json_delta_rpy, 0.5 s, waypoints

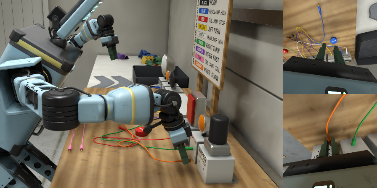R 605 -438 42, 34 1 -94, 0 100 1, 10. L 366 393 217, 23 -14 -96, 50 87 0, 26. Base. Camera 387 -1275 519, 8 95 -30, 100 -7 3

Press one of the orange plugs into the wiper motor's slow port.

{"right": {"position": {"x": 12.5, "y": -11.2, "z": 3.3}, "grip": 0.00}, "left": {"position": {"x": 0.0, "y": 0.2, "z": 0.3}}}
